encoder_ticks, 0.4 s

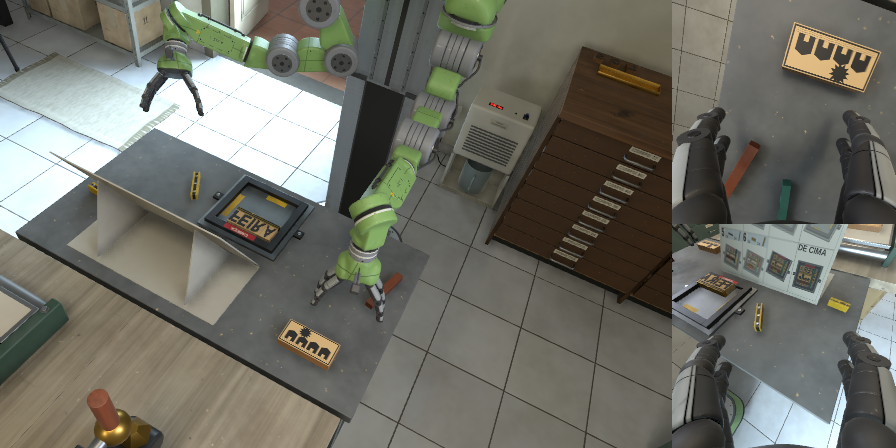R joints 65 -29 96 41 105 -133 62, 419 -450 138, 69 40 -60, 50 -87 0, 126, tips 18 -74 147, 18 74 147, -18 74 146, -18 -74 147. L joints 3 33 52 18 36 -114 139, 692 235 71, 17 4 -98, 25 -97 0, 126, tips 18 74 147, 18 -74 147, -18 -74 147, -18 74 147. Torso joints 678. Base. Camera 1308 362 1007, -64 -20 -74, -44 89 14
2789,1720,3145,2518,3239,532,2748,126,18,-74,147,18,74,147,-18,74,146,-18,-74,147,2079,2425,2641,2252,2453,751,3632,126,18,74,147,18,-74,147,-18,-74,147,-18,74,147,678,0,0,2048

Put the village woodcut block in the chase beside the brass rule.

2784,1710,3150,2527,3235,535,2750,126,18,-73,147,18,74,147,-18,74,147,-18,-74,147,2084,2432,2632,2250,2454,755,3626,126,18,74,147,18,-73,147,-18,-74,147,-18,74,147,678,4,15,2032
